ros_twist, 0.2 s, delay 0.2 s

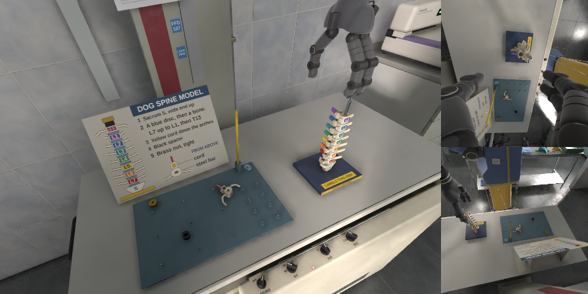R 629 -297 343, -6 5 -100, -100 6 6, 116, tips 0 -73 177, 15 66 178, -15 66 178. Base. Camera 264 183 616, 69 -27 -67, -44 -89 -9

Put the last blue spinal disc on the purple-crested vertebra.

twist: {linear: {x: 0.041, y: 0.048, z: -0.069}, angular: {x: 0.02, y: -0.02, z: 0.08}}
gripper: {position: 0.085}
thumb: {thumb_x: 0.000, thumb_y: 0.033, thumb_z: 0.000}
index: {index_x: 0.000, index_y: -0.038, index_z: -0.001}
middle: {middle_x: 0.000, middle_y: -0.041, middle_z: -0.011}
cmd_vel: {linear: {x: 0.000, y: 0.000}, angular: {z: 0.00}}
